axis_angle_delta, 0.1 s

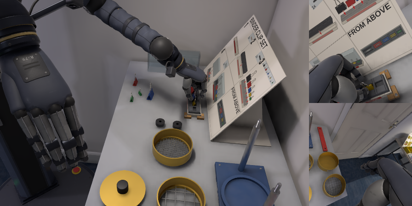R 507 43 1128, 0 0 -100, 100 0 0, 96, tips 15 -12 123, 21 106 124, 4 106 125, -13 107 122, -28 104 102. L 334 553 854, 8 9 -99, -57 -81 -12, 6, tips 15 -32 124, 16 -63 126, 7 -43 74, -10 -41 66, -21 -39 60. Base. Camera 824 -30 1436, -60 49 -64, 61 79 3

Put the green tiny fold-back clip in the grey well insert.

right position: 0.0 0.0 0.0
left position: -0.1 0.0 1.2; gripper: 0.8; thumb: 0.0 0.2 0.0; index: -0.1 -0.2 -0.1; middle: 0.0 0.0 0.0; ring: 0.0 0.0 0.0; little: 0.0 0.0 0.0
base: 0.0 0.0 0.0
